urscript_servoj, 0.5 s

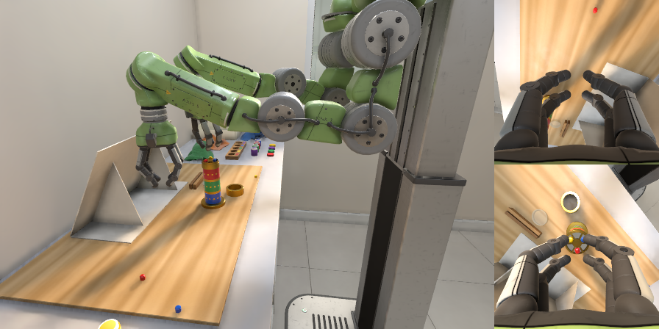R joints -23 8 93 8 71 -165 -38, 495 -37 1028, -12 -12 -98, -71 71 0, 21, tips 18 -18 146, 18 18 146, -18 18 147, -18 -18 147. L joints 0 1 84 29 119 150 -44, 551 197 999, 0 0 -100, 96 29 0, 18, tips 18 17 147, 18 -17 146, -18 -17 146, -18 17 146. Torso joints 724. Base. Camera 239 777 1260, 15 -93 -34, -99 -16 -2
servoj([-0.4078, 0.1480, 1.6145, 0.1417, 1.2400, -2.8812, -0.6642]) # right
rq_move(213) # right
set_thumb([0.018, -0.018, 0.146]) # right
set_index([0.018, 0.018, 0.146]) # right
set_middle([-0.018, 0.018, 0.147]) # right
set_ring([-0.018, -0.018, 0.147]) # right
servoj([-0.0007, 0.0154, 1.4612, 0.5080, 2.0716, 2.6120, -0.7766]) # left
rq_move(220) # left
set_thumb([0.018, 0.017, 0.147]) # left
set_index([0.018, -0.017, 0.146]) # left
set_middle([-0.018, -0.017, 0.146]) # left
set_ring([-0.018, 0.017, 0.146]) # left
set_torso([0.724])
set_base([0.000, 0.000, 0.0000])

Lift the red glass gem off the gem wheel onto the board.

servoj([-0.4078, 0.1468, 1.6149, 0.1426, 1.2399, -2.8811, -0.6642]) # right
rq_move(0) # right
set_thumb([0.018, -0.073, 0.147]) # right
set_index([0.018, 0.073, 0.147]) # right
set_middle([-0.018, 0.073, 0.147]) # right
set_ring([-0.018, -0.073, 0.147]) # right
set_thumb([0.019, 0.017, 0.147]) # left
set_index([0.018, -0.017, 0.147]) # left
set_ring([-0.018, 0.016, 0.146]) # left
